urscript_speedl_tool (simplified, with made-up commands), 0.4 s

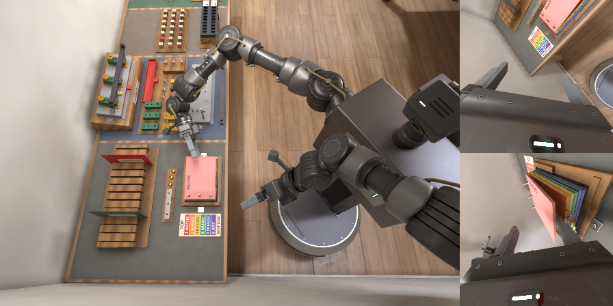R -164 965 393, 33 32 -89, 0 94 34, 75. L 59 778 176, -60 78 -15, 68 61 41, 110. Base. Camera 1063, -3 92 38, 100 3 0

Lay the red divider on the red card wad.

right: speedl(in_tool([0.020, -0.081, -0.084, -0.26, 0.50, -0.25]), a=5)
right: rq_move(185)
left: speedl(in_tool([0.000, 0.000, 0.000, 0.00, 0.00, 0.00]), a=5)
left: rq_move(0)
set_base([0.000, 0.000, 0.000])
